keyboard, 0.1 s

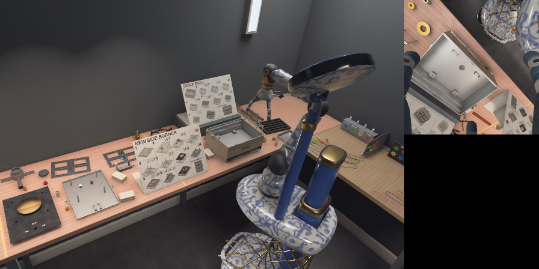R 414 867 1537, 0 100 0, -64 0 -77, 142, tips 0 -82 147, 71 41 147, -71 41 147. Base. Camera 1202, 5 57 82, 100 -8 0

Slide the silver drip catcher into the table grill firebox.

B -17 -12 -2.3
